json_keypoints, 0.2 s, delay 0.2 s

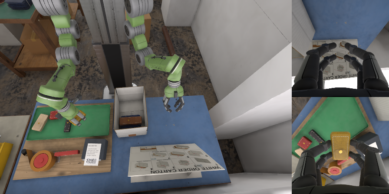R 512 -160 992, 1 -1 -100, 61 79 0, 41, tips 18 -28 146, 18 29 146, -18 29 146, -18 -29 146. L 499 371 1033, 44 10 -89, -1 99 10, 20, tips 18 18 147, 18 -18 146, -18 -18 146, -18 18 146. Base. Camera 786 160 1713, -47 8 -88, 8 100 5
{"right": {"points": [510.9, -158.4, 1111.9, 493.2, -183.9, 991.9, 530.8, -135.3, 991.8], "thumb": [18.3, -28.1, 146.4], "index": [18.4, 29.4, 146.3], "middle": [-18.4, 28.9, 146.3], "ring": [-18.4, -28.8, 146.1]}, "left": {"points": [446.5, 359.1, 1140.3, 499.1, 390.4, 1035.2, 499.3, 350.9, 1031.0], "thumb": [18.2, 17.9, 146.8], "index": [18.4, -17.9, 146.2], "middle": [-18.4, -18.1, 146.3], "ring": [-18.4, 18.0, 146.4]}, "base": [0.0, 0.0, 0.000]}

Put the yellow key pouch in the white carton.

{"right": {"points": [503.7, -37.4, 1154.1, 483.8, -49.0, 1034.0, 524.6, -25.6, 1034.2], "thumb": [18.3, -19.1, 143.9], "index": [18.4, 17.0, 143.5], "middle": [-18.4, 16.8, 143.7], "ring": [-18.4, -18.0, 143.7]}, "left": {"points": [446.5, 359.5, 1140.0, 499.1, 390.8, 1034.8, 499.3, 350.9, 1030.8], "thumb": [18.3, 18.1, 146.5], "index": [18.4, -18.2, 146.3], "middle": [-18.4, -18.4, 146.4], "ring": [-18.4, 18.0, 146.5]}}
